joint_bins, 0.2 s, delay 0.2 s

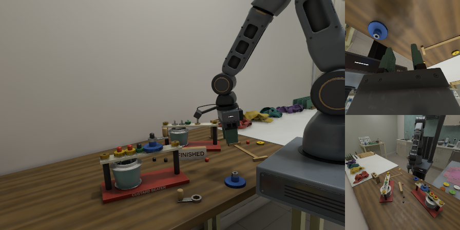R joints -13 11 138 -9 35 -23, 342 46 132, -4 -10 -99, 69 -72 4, 39. Torso joints 576. Base. Camera -54 691 365, 71 -68 -19, -70 -71 -6

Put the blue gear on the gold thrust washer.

108 140 135 123 112 125 107 128 128 128 128
